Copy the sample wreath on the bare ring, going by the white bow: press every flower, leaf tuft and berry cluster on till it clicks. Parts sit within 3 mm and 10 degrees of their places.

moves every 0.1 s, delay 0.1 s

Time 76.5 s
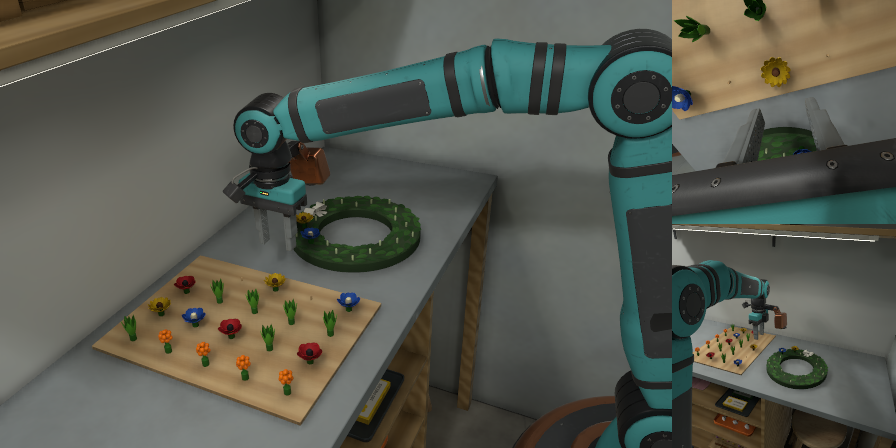C531 R466652485500600500411500545046

R466504433499493501500
R466507434499493501500
R468511438499493500500
R472515444499494500500
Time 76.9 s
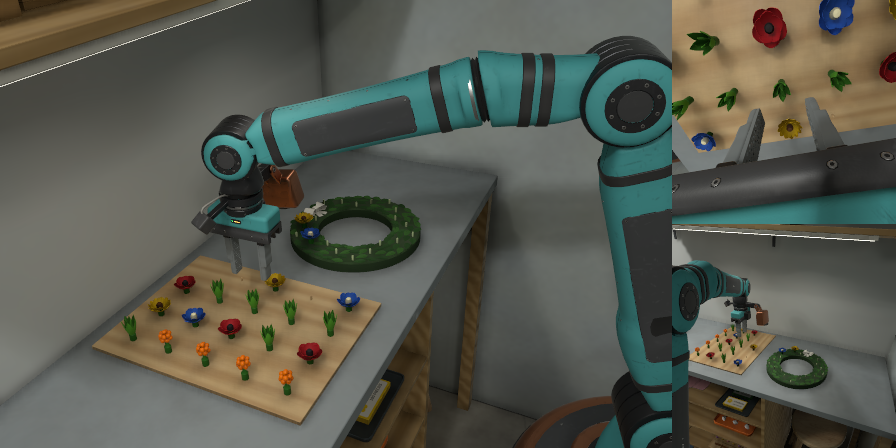C531 R456654464500600501408500539046

R478514456499495500500
R485511468
R492506481
hold
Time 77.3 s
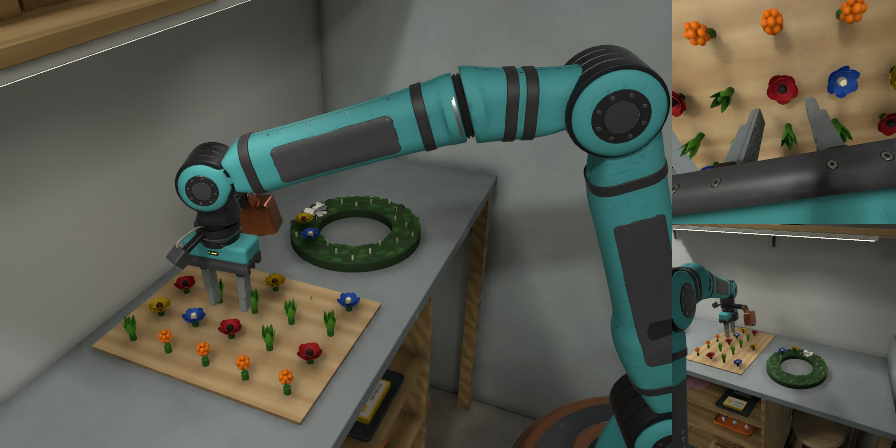C531 R449659450500600500406500534046

hold
hold
hold
R501500500
R501505500
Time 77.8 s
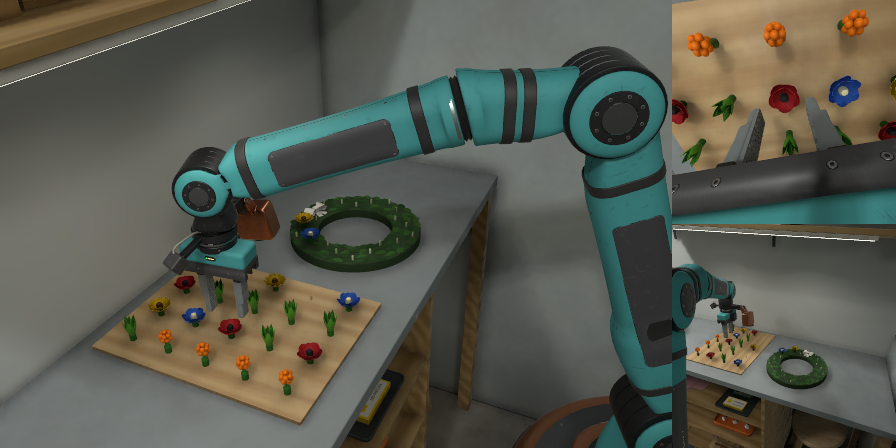C531 R449659449500600500406500534046

R500512500
R500519500
R500523500
R501521500
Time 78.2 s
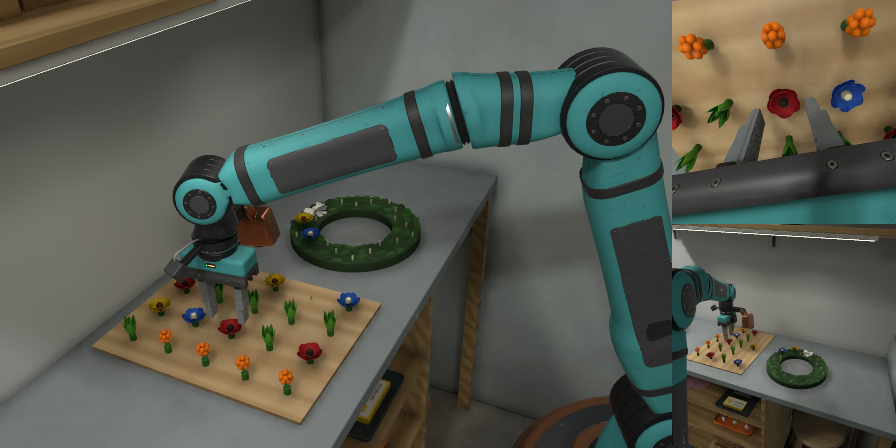C531 R449664449500600500406500534046

R502517500
hold
R501504500
R501501500
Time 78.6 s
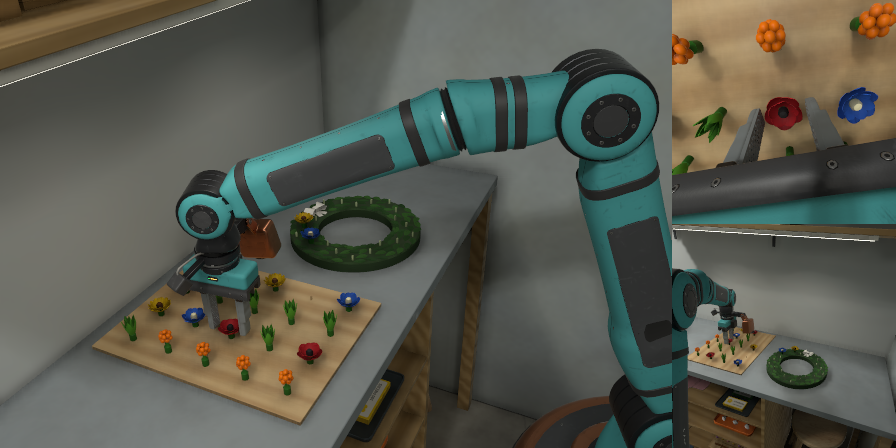C531 R449669449500600500406500534046

R501500500500500501486
hold
hold
hold
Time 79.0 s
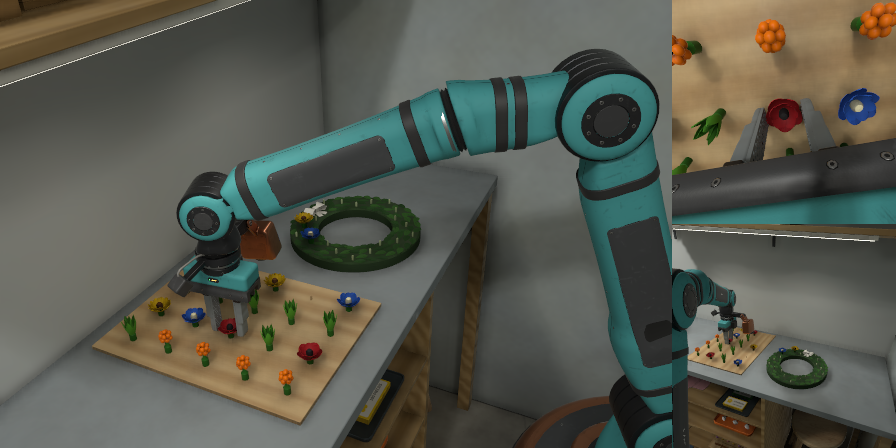C531 R449669449500600500406500534035

R501498500500500500496
hold
hold
hold
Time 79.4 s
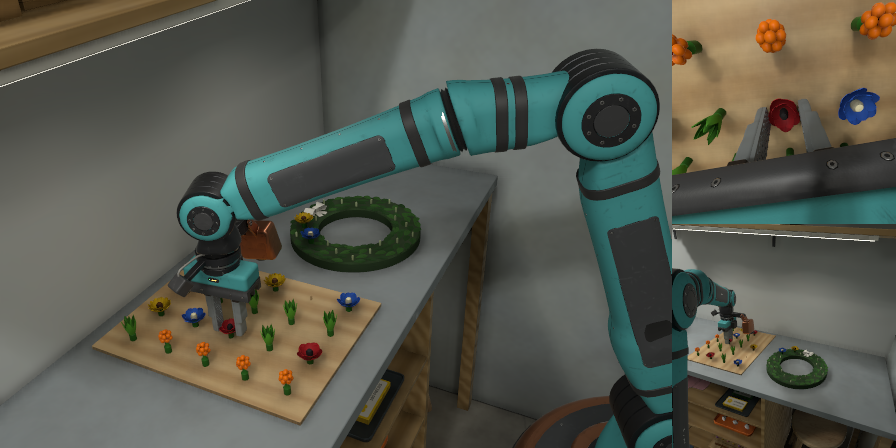C531 R449669449500600500406500534031

hold
hold
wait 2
R501494500
R501488500
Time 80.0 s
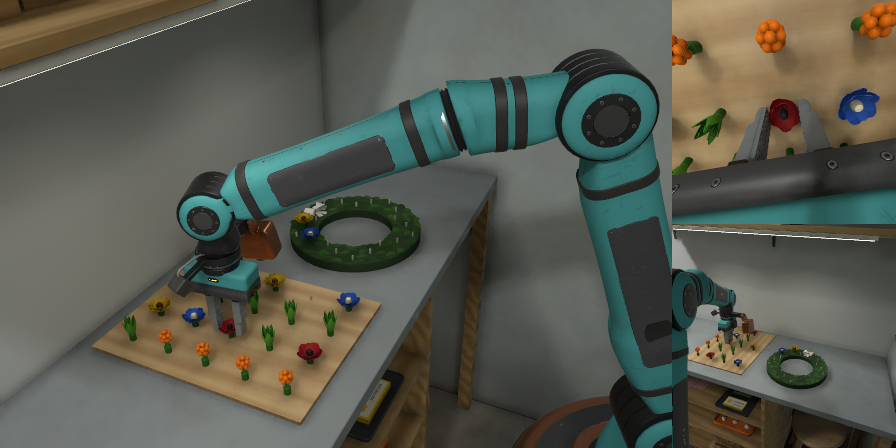C531 R449669449500600500406500534031

R501478500
R502468501
R506458506500501500500
R513452513500502500500
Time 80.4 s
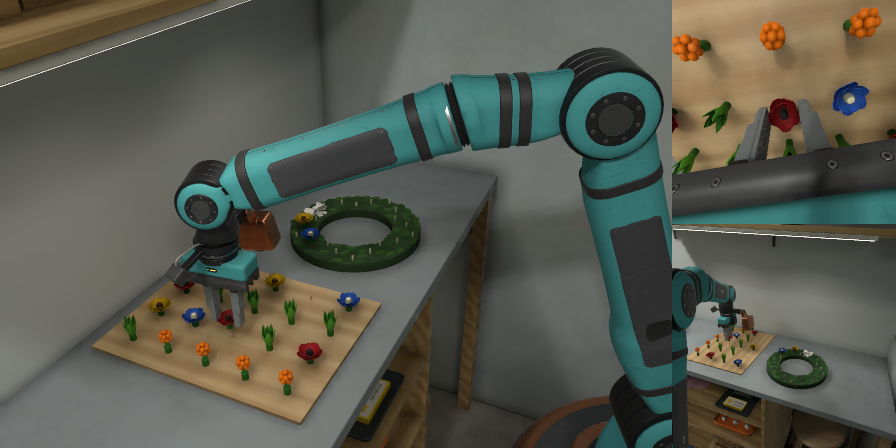C531 R449663449500600500406500534031

R524456526500504500500
R535465538500505500500
R543478549500506500500
R548487553500506500500
